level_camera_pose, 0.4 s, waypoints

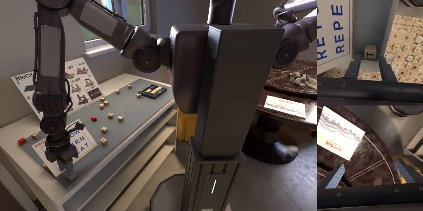R 642 303 922, 0 100 0, -100 0 -3, 110. L -346 522 385, -7 99 -12, 86 0 -51, 38. Base. Camera 582, -1 53 85, 100 1 0
R661576481500600500400500497110 L413631346493599488586500449038 B500500500

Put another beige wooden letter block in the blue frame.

L414636347493599488586500449038
